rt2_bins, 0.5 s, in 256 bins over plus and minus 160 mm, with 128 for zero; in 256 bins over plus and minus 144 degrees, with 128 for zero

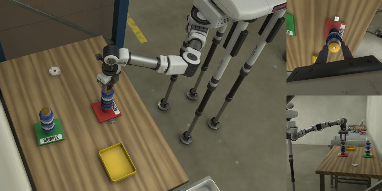R 825 118 198, 0 0 -100, -92 -38 0, 41. Camera 1291 928 1457, -38 -45 -81, -86 49 14

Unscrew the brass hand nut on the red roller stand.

0 128 128 128 128 128 71 160
